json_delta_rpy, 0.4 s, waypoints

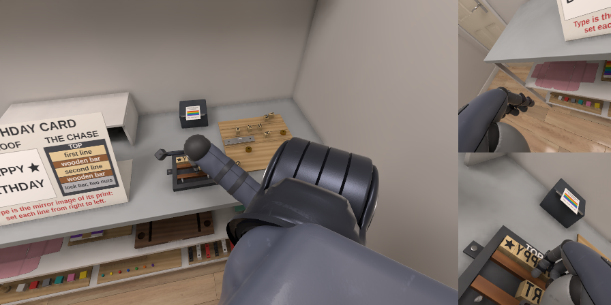R 432 -431 42, 0 1 -100, 65 -76 -1, 21, tips 15 22 124, 15 73 126, 7 43 67, -10 42 59, -22 40 53. L 611 227 99, 0 0 -100, -100 0 0, 96, tips 15 12 123, 21 -106 124, 4 -106 125, -13 -107 122, -28 -104 102. Base. Head -60 48. Camera 89 -68 654, 33 -58 -75, -87 -50 0

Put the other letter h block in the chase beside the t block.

{"right": {"position": {"x": -28.0, "y": -54.9, "z": 30.1}, "rotation": {"roll": -0.2, "pitch": 0.2, "yaw": -12.3}, "grip": 0.21, "thumb": {"thumb_x": 0.1, "thumb_y": -0.5, "thumb_z": 0.0}, "index": {"index_x": 0.0, "index_y": -0.6, "index_z": 0.0}, "middle": {"middle_x": -1.0, "middle_y": -0.3, "middle_z": 6.3}, "ring": {"ring_x": 0.1, "ring_y": -1.5, "ring_z": 6.5}, "little": {"little_x": 0.3, "little_y": -0.7, "little_z": 4.9}}, "left": {"position": {"x": 0.1, "y": 0.1, "z": 0.3}}, "base": {"forward": 0.0, "left": -0.1, "turn_left": 0.0}, "head": {"pan": 0.1, "tilt": 0.0}}
